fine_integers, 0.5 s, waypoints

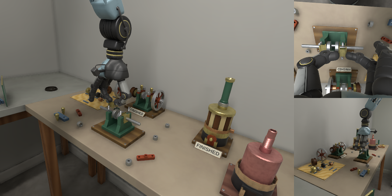R 585 -113 983, -1 2 -100, 20 98 2, 15, tips 0 -21 158, 30 95 176, 0 17 160, -30 95 176. Base. Camera 68 -464 1253, 87 35 -36, 40 -91 9
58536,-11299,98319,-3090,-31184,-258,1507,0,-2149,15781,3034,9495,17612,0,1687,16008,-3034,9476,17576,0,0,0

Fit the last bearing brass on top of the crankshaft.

58467,-11299,97040,-3091,-31195,-254,65,0,-1658,15485,3034,9575,17559,0,922,15640,-3034,9489,17565,13,0,3
